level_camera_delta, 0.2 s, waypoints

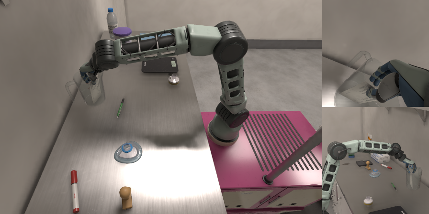R -296 493 620, -10 98 16, -90 -16 41, 15, tips 13 25 105, 20 53 106, 5 51 105, -9 35 51, -18 33 47. Camera 619, 2 72 69, 100 -3 0

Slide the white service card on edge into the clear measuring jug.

R500500500500500500501t500499500i500498499r500498503l500500500
